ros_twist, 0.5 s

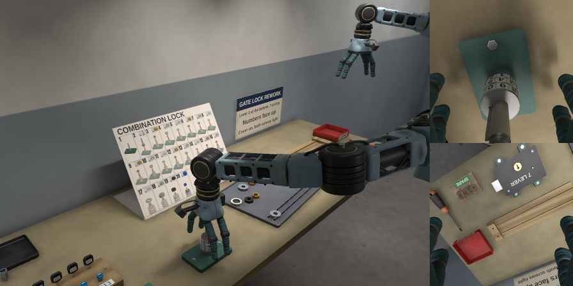R 471 -198 379, 0 0 -100, 44 90 0, 112, tips 19 -66 131, 19 66 131, -19 66 131, -19 -66 131. L 420 624 54, -1 -1 -100, 98 -19 -1, 111, tips 18 64 132, 19 -64 131, -19 -64 132, -19 64 132. Base. Camera -143 1153 660, 66 -64 -39, -69 -72 2

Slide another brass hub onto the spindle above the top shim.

right_twist: {linear: {x: 0.000, y: 0.000, z: 0.000}, angular: {x: 0.00, y: 0.00, z: 0.00}}
right_gripper: {position: 0.112}
right_thumb: {thumb_x: 0.000, thumb_y: 0.000, thumb_z: 0.000}
right_index: {index_x: 0.000, index_y: 0.000, index_z: 0.000}
right_middle: {middle_x: 0.000, middle_y: 0.000, middle_z: 0.000}
right_ring: {ring_x: 0.000, ring_y: 0.000, ring_z: 0.000}
left_twist: {linear: {x: 0.001, y: 0.000, z: 0.079}, angular: {x: 0.00, y: 0.00, z: 0.00}}
left_gripper: {position: 0.089}
left_thumb: {thumb_x: 0.000, thumb_y: -0.029, thumb_z: 0.000}
left_index: {index_x: 0.000, index_y: 0.028, index_z: 0.000}
left_middle: {middle_x: 0.000, middle_y: 0.030, middle_z: -0.001}
left_ring: {ring_x: 0.000, ring_y: -0.030, ring_z: -0.001}
cmd_vel: {linear: {x: 0.000, y: 0.000}, angular: {z: 0.000}}
